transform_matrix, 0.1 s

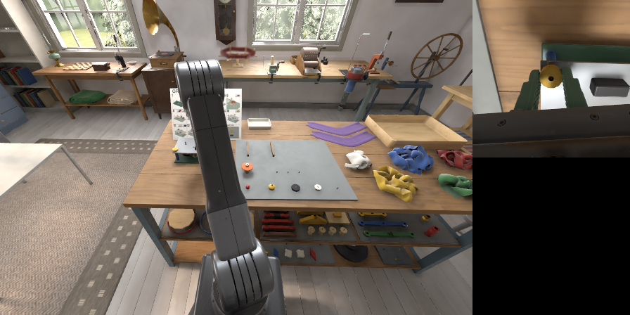R 645 153 94, 0 0 -100, -14 99 0, 27. Base. Head 3 41. Camera -83 4 679, 75 3 -66, 5 -100 0
matrix: -0.990 -0.138 0.001 0.645 -0.138 0.990 -0.004 0.153 0.000 -0.004 -1.000 0.094; gripper: 0.027
base: 0.000 0.000 0.000
head: 0.045 0.720

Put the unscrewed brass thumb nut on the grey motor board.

matrix: -0.990 -0.138 -0.006 0.644 -0.138 0.990 -0.003 0.154 0.006 -0.002 -1.000 0.096; gripper: 0.001
head: 0.043 0.721
